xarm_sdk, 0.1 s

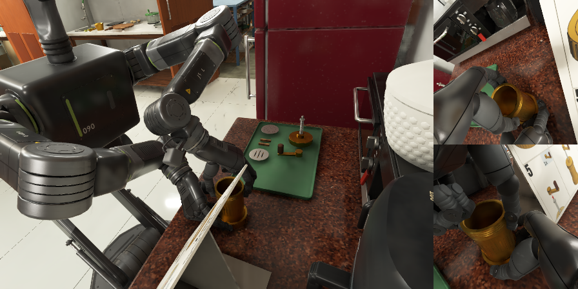R 490 -7 15, 66 36 -65, 48 -88 0, 46, tips 16 5 124, 15 87 125, 6 45 62, -10 43 56, -22 42 51. L 497 -1 88, -1 0 -100, -84 -54 1, 55, tips 15 -12 124, 24 -82 125, 6 -81 125, -10 -42 57, -22 -41 51. Base. Camera 736 -359 513, -48 67 -57, 85 52 -10
right.set_servo_cartesian([489.7, -6.9, 15.1, 180.0, -49.2, 28.7])
right.set_gripper_position(409)
right.move_thumb(16.1, 4.7, 124.4)
right.move_index(14.9, 86.9, 125.1)
right.move_middle(6.0, 44.8, 62.4)
right.move_ring(-10.0, 43.1, 55.9)
right.move_little(-22.0, 42.0, 50.6)
left.set_servo_cartesian([496.6, -1.3, 88.3, 179.6, 0.0, -57.6])
left.set_gripper_position(484)
left.move_thumb(15.2, -11.5, 124.3)
left.move_index(23.9, -81.7, 125.3)
left.move_middle(5.9, -80.6, 125.1)
left.move_ring(-10.3, -42.1, 56.6)
left.move_little(-21.6, -41.2, 51.4)
base.move(0.0, 0.0, 0.0)

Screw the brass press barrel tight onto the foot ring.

right.set_servo_cartesian([489.4, -6.3, 15.2, 179.9, -49.1, 28.8])
right.set_gripper_position(276)
right.move_thumb(16.8, 20.7, 124.1)
right.move_index(16.1, 71.6, 124.4)
right.move_middle(6.0, 44.8, 62.3)
right.move_ring(-10.2, 43.0, 55.8)
right.move_little(-21.2, 41.2, 51.3)
left.set_servo_cartesian([496.4, -0.8, 87.6, 179.5, -0.2, -86.1])
left.set_gripper_position(350)
left.move_thumb(16.9, -41.2, 118.9)
left.move_index(22.6, -66.5, 123.7)
left.move_middle(5.9, -66.0, 121.4)
left.move_ring(-10.1, -42.8, 56.0)
left.move_little(-21.3, -41.5, 50.8)
base.move(0.1, 0.0, 0.0)
